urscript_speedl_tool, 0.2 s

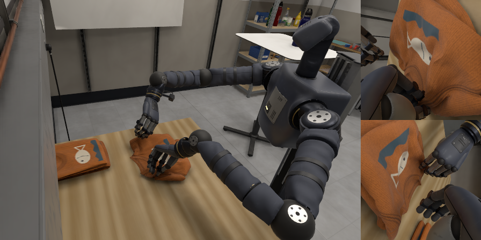R -105 556 727, -57 78 -23, 45 7 -89, 47, tips 15 15 124, 21 78 125, 4 77 125, -12 78 122, -28 80 109. L -19 610 567, -47 81 -35, 45 -12 -89, 0, tips 16 -41 124, 22 -54 127, 3 -49 126, -12 -46 122, -28 -49 109. Base. Camera 637, 6 55 83, 99 -11 0

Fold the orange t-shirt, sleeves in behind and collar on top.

speedl(in_tool([0.027, 0.000, 0.034, -0.05, 0.00, 0.03]), a=5) # right
rq_move(129) # right
set_thumb([0.000, 0.000, 0.000]) # right
set_index([0.000, 0.000, 0.000]) # right
set_middle([0.000, 0.000, 0.000]) # right
set_ring([0.000, 0.000, 0.000]) # right
set_little([0.000, 0.000, 0.000]) # right
speedl(in_tool([0.000, 0.000, 0.000, 0.00, 0.00, 0.00]), a=5) # left
rq_move(255) # left
set_thumb([0.000, 0.000, 0.000]) # left
set_index([0.000, 0.000, 0.000]) # left
set_middle([0.000, 0.000, 0.000]) # left
set_ring([0.000, 0.000, 0.000]) # left
set_little([0.000, 0.000, 0.000]) # left
set_base([0.000, 0.000, 0.00])
